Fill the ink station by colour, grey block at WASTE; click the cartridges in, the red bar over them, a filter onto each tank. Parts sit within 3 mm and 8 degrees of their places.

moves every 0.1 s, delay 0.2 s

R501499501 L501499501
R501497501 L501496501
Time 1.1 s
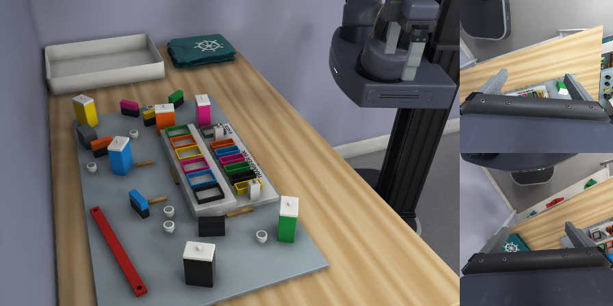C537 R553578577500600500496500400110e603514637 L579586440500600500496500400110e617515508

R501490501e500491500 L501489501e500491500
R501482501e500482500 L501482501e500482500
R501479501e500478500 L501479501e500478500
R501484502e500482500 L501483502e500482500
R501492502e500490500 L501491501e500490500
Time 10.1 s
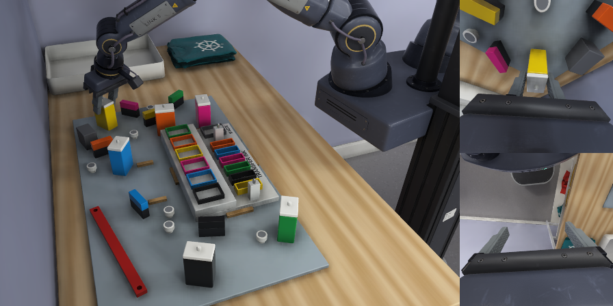C537 R582569576500600500413500451110e660505566 L414645502471593521441500419034e499550490

L502496500
L503487499
L506476496500498501490
L519471488500493501500
L532472479500488500500
L542480473500484500500
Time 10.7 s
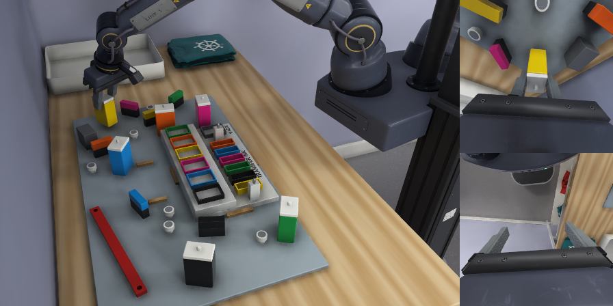C537 R582569576500600500413500451110e660505566 L415641501471593521442500419034e501546490

L545489472500483500500
L546492471500484499500
L546493470500484499500
L546493470500483500500
L547493470500483500500
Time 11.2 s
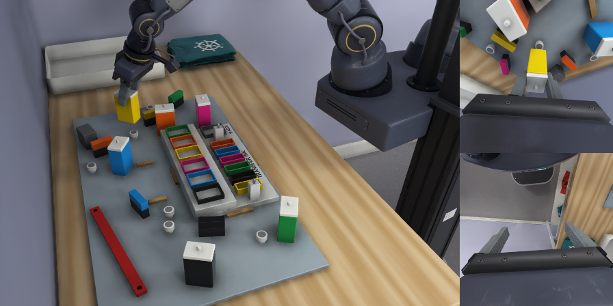C537 R582569576500600500413500451110e659505566 L436632487466593512467499406034e517527487

L546492471500483500500
L546493471500483500500
L547493470500483499500
L548493470500483499500
L547493470500483500500
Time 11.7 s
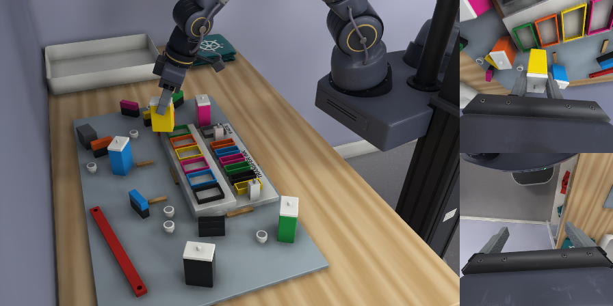C537 R582569576500600500413500451110e659505566 L461628470463593500499500400034e533516486

L545496471500484500500
L537506477500487500500
L526516484500490500500
L513516492
L505511497
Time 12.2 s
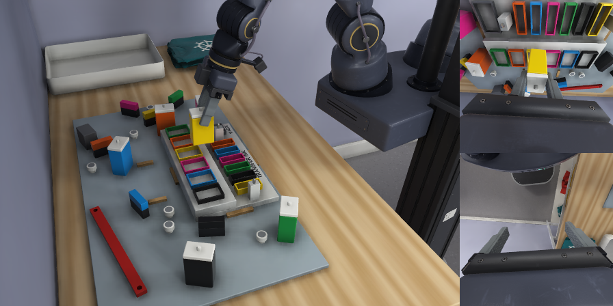C537 R582569576500600500413500451110e659505566 L485627455465593490529500404034e545510486

L502505500500500500500
hold
hold
hold
hold
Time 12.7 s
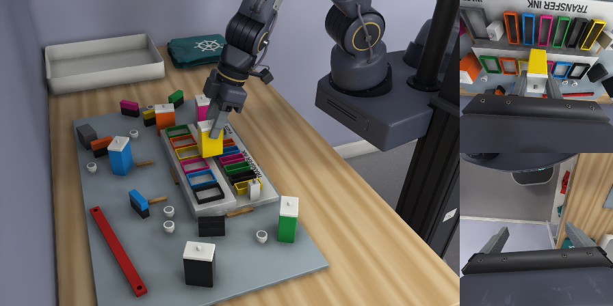C537 R582569576500600500413500451110e659505566 L488633453466593488533500406034e541512484

hold
hold
L501499500
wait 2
L500499500
L498499500
L497499501
L496499501
L495499501
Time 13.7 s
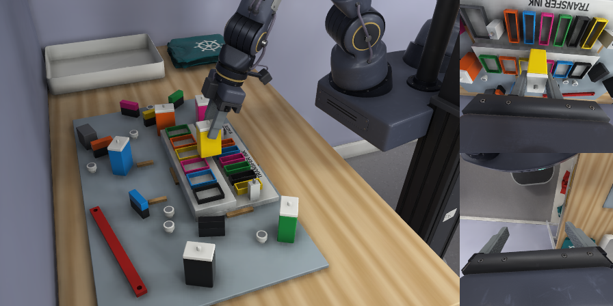C537 R582569576500600500413500451110e659505566 L487633453466593488533500406034e541512484

L496499501
L496499501
L496499501
L496499501500499500500
L495499501
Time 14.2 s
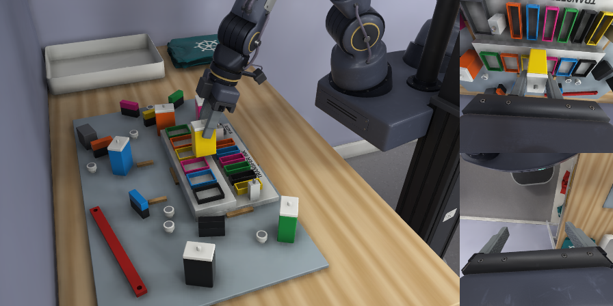C537 R582569576500600500413500451110e659505566 L484633453466593488533500406034e539513485

L495499501
L496499501
L496499501
L496499501
L496499501
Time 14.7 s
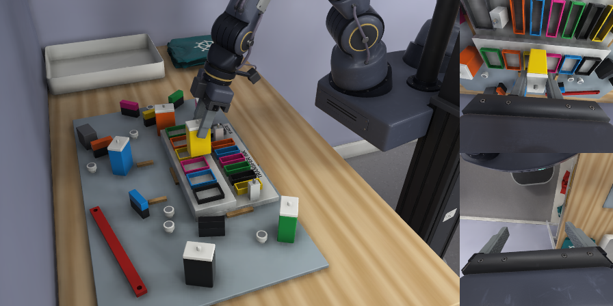C537 R582569576500600500413500451110e659505566 L481633454466593488534500406034e538513485

L495499501
L495500501
L496499500
L496499500
L496499501
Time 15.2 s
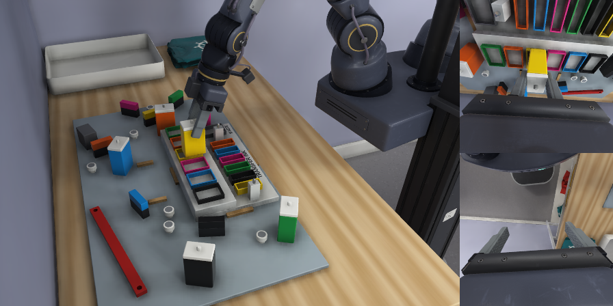C537 R582569576500600500413500451110e659505566 L478634455466593488534500406034e535514485

L496499501
L496499501
L498501501
L500502500
L501503499
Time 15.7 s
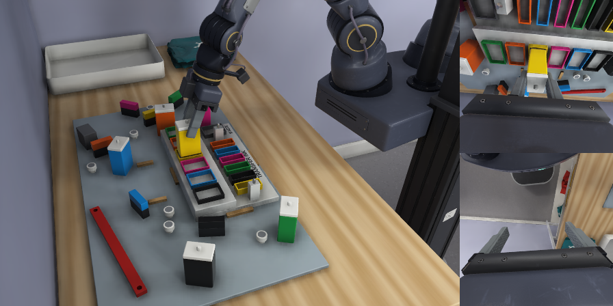C537 R582569576500600500413500451110e659505566 L475634455466593488534500406034e534515486

L501503500500499500500
L501503500
L501503500
L501502500
L501501500500500500510
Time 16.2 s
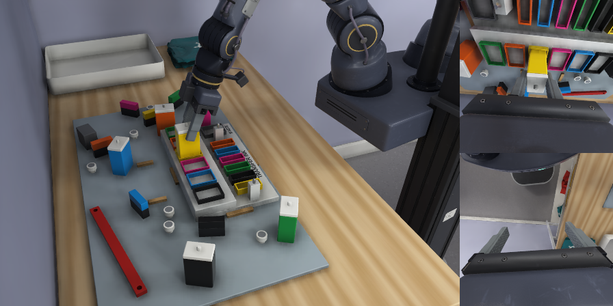C537 R582569576500600500413500451110e659505566 L475636455467593487535500406034e532516485

hold
hold
hold
hold
hold
hold
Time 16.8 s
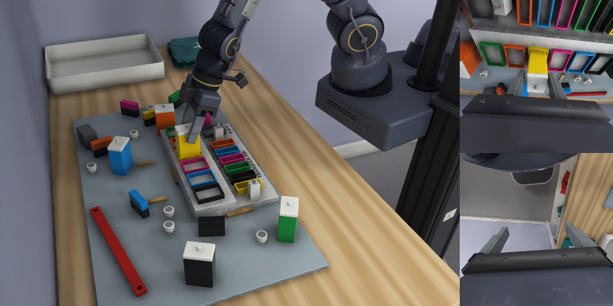C537 R582569576500600500413500451110e659505566 L475637455467593488535500406044e531517485

hold
L501488500
L500475500
L495463500502495499500
L488458499503489498500
L476464497505481496500
L466476495507474494506
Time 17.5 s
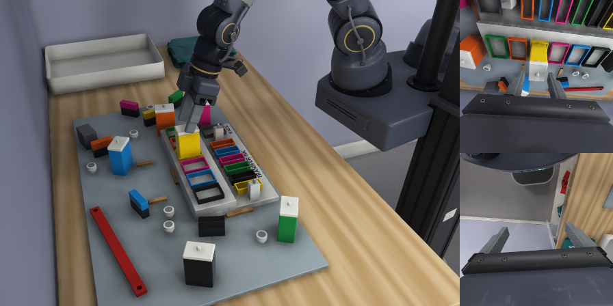C537 R582569576500600500413500451110e659505566 L473628455468594488537501407044e537513488

L460488496508471493500e461520508
L459495497509470493500
L459501497509470493500
L459508498509471494500
L462519498508472494500
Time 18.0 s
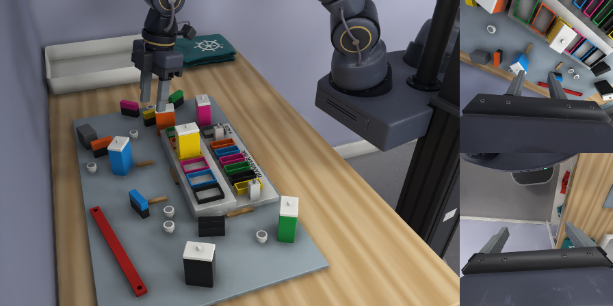C537 R582569576500600500413500451110e659505566 L455616453485598488576504435045e525520492

L467528498507475495500
L478532499505482497500
L490529499503490499500
L497520499502495500500
L500510500
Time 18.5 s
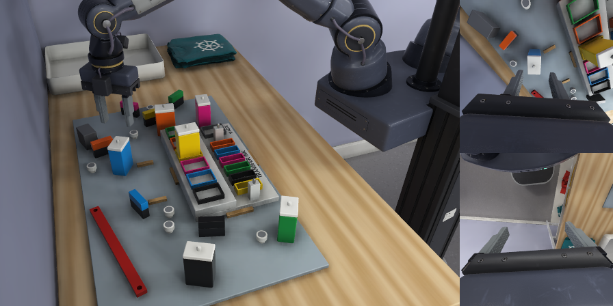C537 R582569576500600500413500451110e659505566 L436628453500600498597500477050e502545490

hold
L501500500
hold
hold
L502506499
L502514498
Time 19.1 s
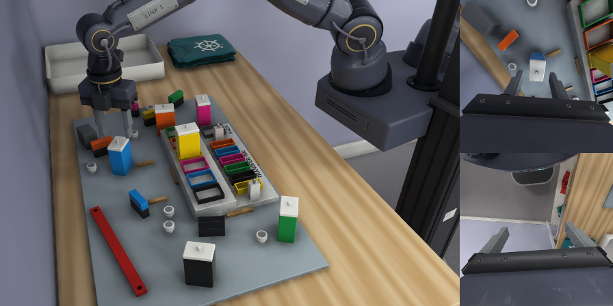C537 R582569576500600500413500451110e660505566 L435634453500600500598500482050e500549489

L502519499
L501520500499501500500
L501516500
L501510500500500500478
L502505499
